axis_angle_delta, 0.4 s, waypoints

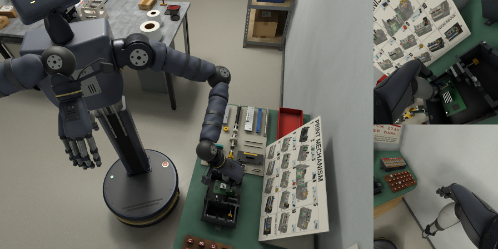R 434 73 476, 0 0 -100, 100 0 0, 96, tips 15 -12 123, 21 106 124, 4 106 125, -13 107 122, -28 104 102. L 455 471 58, 0 0 -100, -45 -89 0, 0, tips 15 -37 124, 16 -53 126, 7 -45 63, -10 -42 56, -22 -42 51. Base. Camera 861 269 1020, -61 7 -79, 22 97 -8

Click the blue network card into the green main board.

right position: 0.0 0.0 0.0; thumb: 0.0 0.0 0.0
left position: 0.1 0.2 -0.2; rotation: 0.68 0.69 0.25 9.9; gripper: 0.1; thumb: 0.2 -1.3 -0.4; index: 0.2 1.3 -0.5; middle: 0.0 0.0 0.0; ring: 0.0 0.1 0.1; little: 0.0 0.0 0.0
base: 0.0 0.0 0.0
